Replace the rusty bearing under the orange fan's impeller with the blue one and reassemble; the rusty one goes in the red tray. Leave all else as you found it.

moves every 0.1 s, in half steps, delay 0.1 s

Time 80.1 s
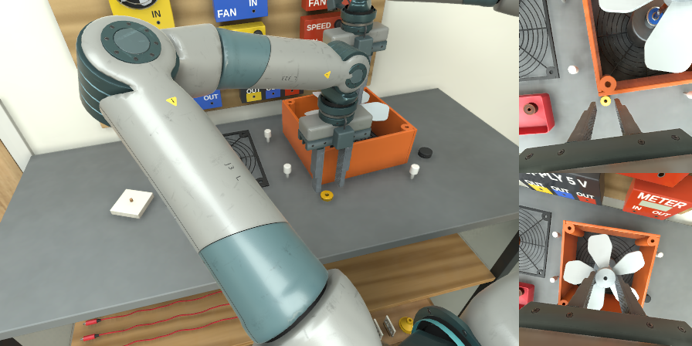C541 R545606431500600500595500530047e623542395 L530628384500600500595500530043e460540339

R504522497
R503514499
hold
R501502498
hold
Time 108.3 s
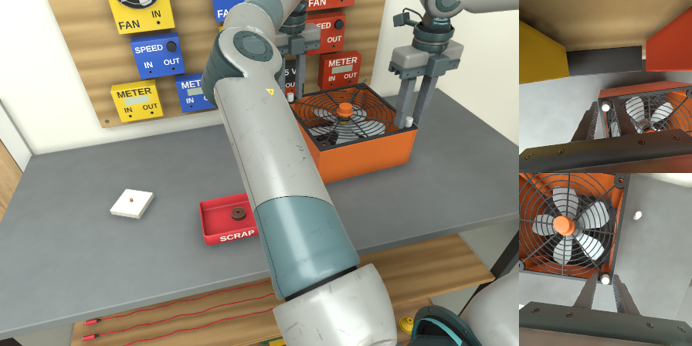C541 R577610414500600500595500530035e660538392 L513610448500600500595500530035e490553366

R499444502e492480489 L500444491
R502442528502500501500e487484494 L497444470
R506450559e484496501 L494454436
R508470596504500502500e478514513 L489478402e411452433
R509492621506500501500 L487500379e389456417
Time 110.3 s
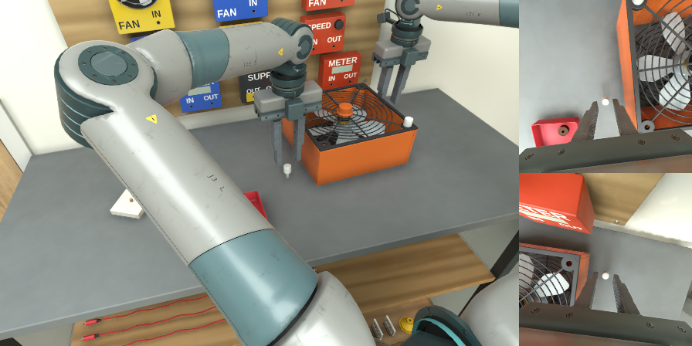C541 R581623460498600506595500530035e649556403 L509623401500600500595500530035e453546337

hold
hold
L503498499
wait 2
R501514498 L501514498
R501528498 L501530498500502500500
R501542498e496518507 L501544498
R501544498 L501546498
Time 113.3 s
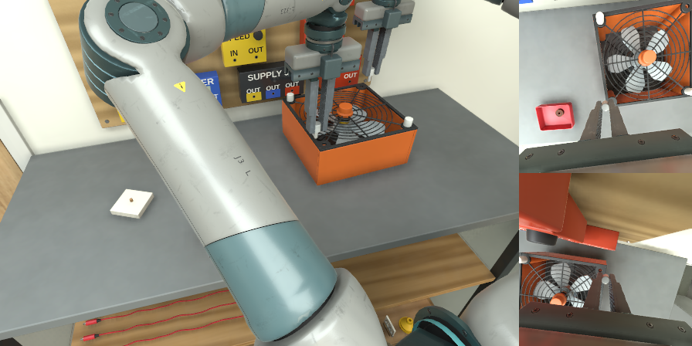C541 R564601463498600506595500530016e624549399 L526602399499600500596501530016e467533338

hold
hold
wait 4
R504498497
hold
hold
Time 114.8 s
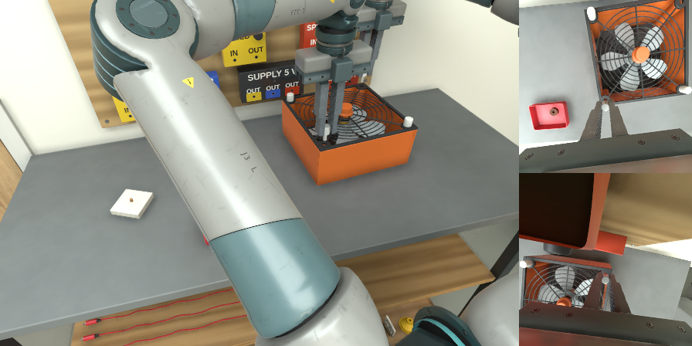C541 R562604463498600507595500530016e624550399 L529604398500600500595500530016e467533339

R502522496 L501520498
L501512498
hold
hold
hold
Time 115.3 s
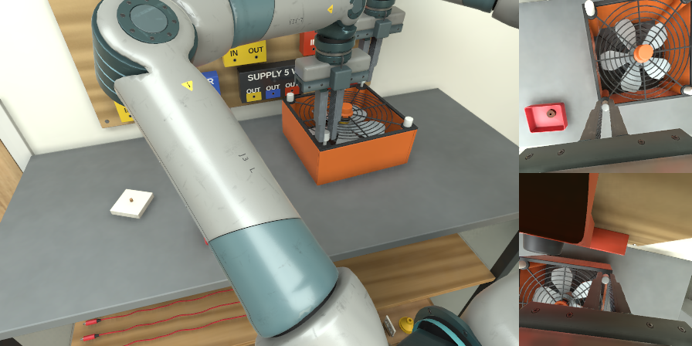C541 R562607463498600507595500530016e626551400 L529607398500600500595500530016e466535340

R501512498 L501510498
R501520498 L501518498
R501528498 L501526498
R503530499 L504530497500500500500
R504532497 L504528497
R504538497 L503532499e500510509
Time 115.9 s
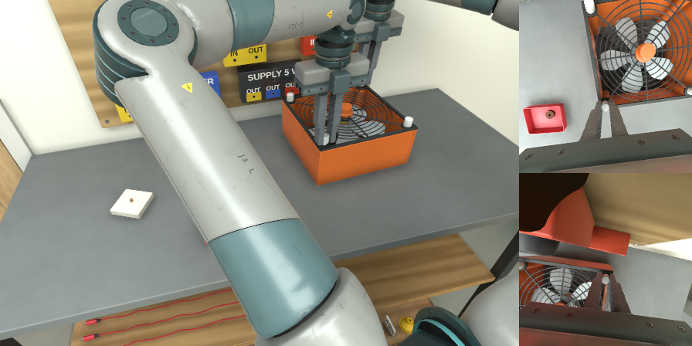C541 R562609463498600508595500530016e626552400 L529609398500600500595500530016e466536341

R503538499 L503532499
hold
hold
hold
R504520497 L503508499
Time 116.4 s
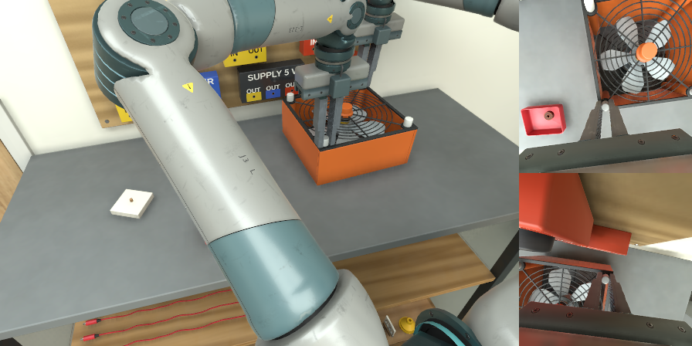C541 R562610463497600508595500530016e627553401 L529610398500600501595500530016e466536341

R504512497 L501496498
R504502497 L502494496
R504494497
R504492497498500499500
hold
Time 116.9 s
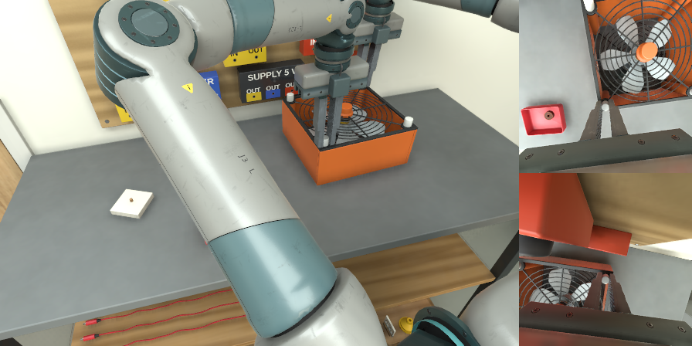C541 R562610463498600507595500530016e627553401 L529610398500600500595500530016e466536341

hold
hold
hold
R504496497 L502496496
R504498497500500500519 L503498499500500500519
hold
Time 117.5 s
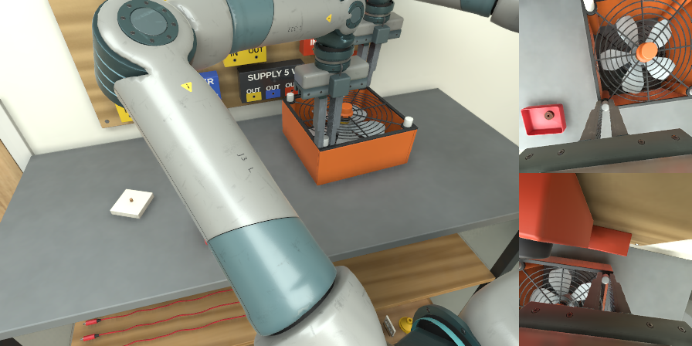C541 R562610463498600507595500530016e627552401 L529610398500600500595500530019e466535340

hold
hold
R498500499 L500500500
R501488498 L499488497
R501474498 L500474496
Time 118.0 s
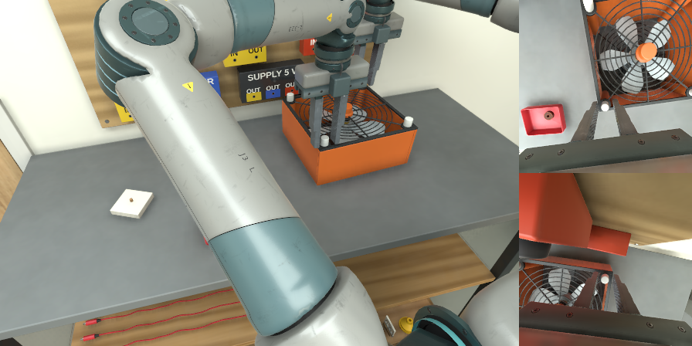C541 R562610463498600506595500530035e626553401 L529610398500600500595500530035e466536341

R502454496 L502454496
R504442496 L500442496
R520434488500500500500 L491434487e502478479
R541434476498500499535 L477436470500500500535e488476465
R571440462496500498500 L459440448
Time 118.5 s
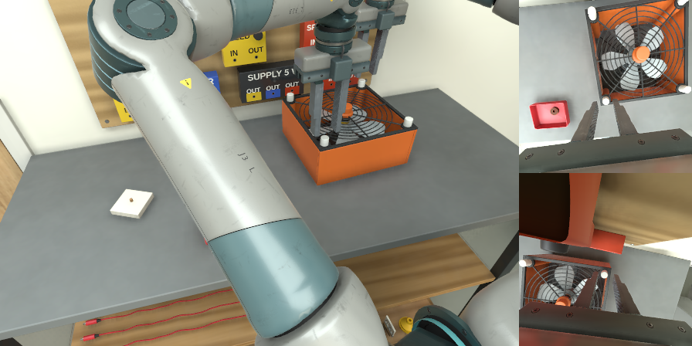C541 R564601462498600506595500530035e625550399 L528601397500600500595500530041e467533339

R594446451494500499500e591460488 L445448427
R608458445492500498500e608464485 L435456416
R611468444490500497500 L433466415
R596478452 L442476428
R573486463 L456486444
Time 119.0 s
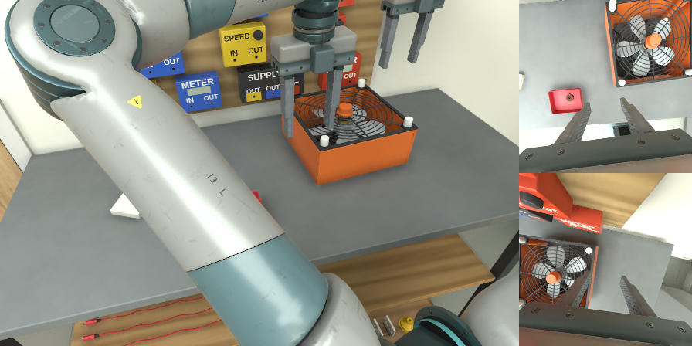C541 R582592453499600502595500530070e643542396 L517592383500600501595499530070e457530325

R546490476496500498500 L474492467
R523496485496500498500
hold
hold
R501498498
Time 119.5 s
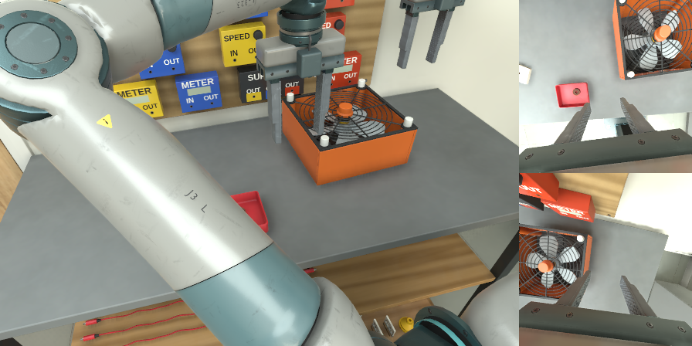C541 R589590449500600500595500530070e652540394 L512590378500600500595500530070e452531319

hold
hold
hold
hold
hold
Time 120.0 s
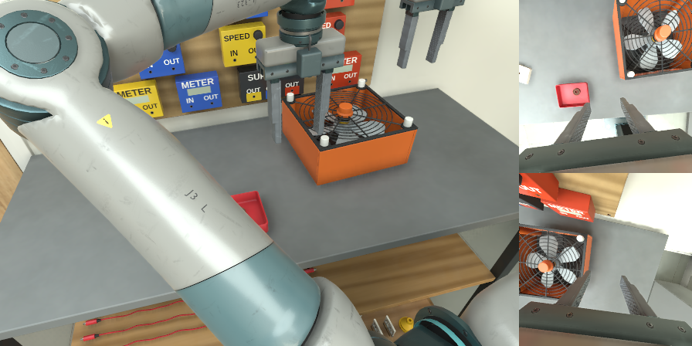C541 R589590450500600500595500530070e652540394 L512590378500600500595500530070e452531319

hold
hold
hold
hold
hold
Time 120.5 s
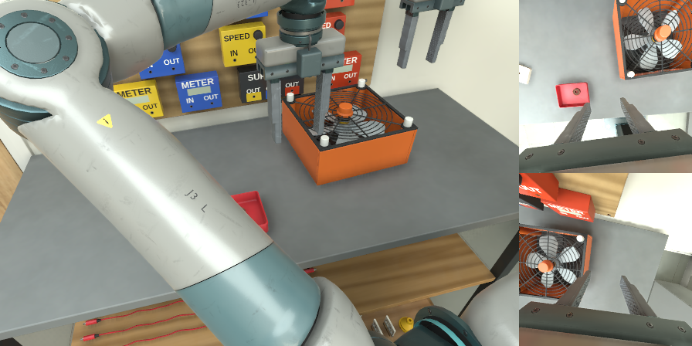C541 R589590450500600500595500530070e652540394 L512590378500600500595500530070e452531319

done
